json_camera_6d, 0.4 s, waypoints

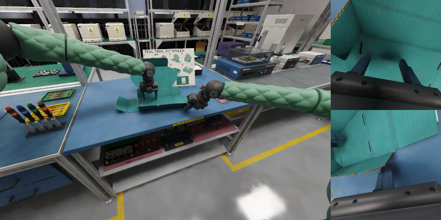R 127 -8 701, -51 44 74, 86 32 40, 0. L -105 -82 790, -2 66 75, 99 -9 11, 70. Base. Head -8 38. Camera 457, 0 -78 -62
{"right": {"position": [0.127, -0.008, 0.701], "rotation": [0.059, -0.841, 0.537, 0.858, 0.318, 0.404], "gripper": 0.000}, "left": {"position": [-0.105, -0.082, 0.790], "rotation": [-0.139, -0.742, 0.656, 0.990, -0.089, 0.109], "gripper": 0.070}, "base": [0.000, 0.000, 0.000], "head": [-0.139, 0.663]}

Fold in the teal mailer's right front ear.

{"right": {"position": [0.125, -0.008, 0.702], "rotation": [0.057, -0.841, 0.538, 0.858, 0.317, 0.404], "gripper": 0.000}, "left": {"position": [-0.107, -0.082, 0.791], "rotation": [-0.139, -0.742, 0.656, 0.990, -0.089, 0.109], "gripper": 0.070}, "base": [0.000, 0.000, 0.001], "head": [-0.138, 0.663]}
